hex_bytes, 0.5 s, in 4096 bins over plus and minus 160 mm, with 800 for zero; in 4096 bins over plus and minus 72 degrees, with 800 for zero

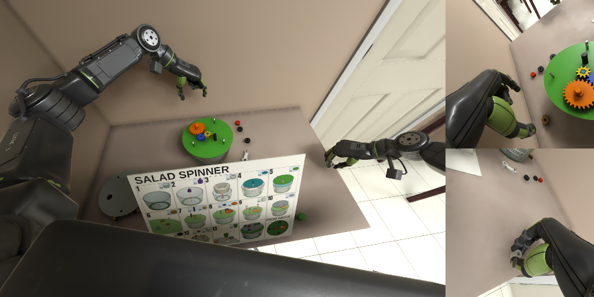R 424 560 300, 0 100 0, -82 0 57, 7, tips 15 34 124, 24 55 125, 6 56 125, -9 41 58, -21 41 52. L -113 409 520, 0 100 1, -98 0 -22, 46, tips 16 -5 125, 15 -88 126, 7 -44 74, -10 -41 66, -21 -39 59. Base. Head 9 56. Camera 603, 0 83 56, 100 0 0

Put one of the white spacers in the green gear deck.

A26BC44DE7FF7FE75EFFF8008008008008008008008008007F881F7E5800800800800800800800800800846800800800800800800800800800800800800800800800800800800800800
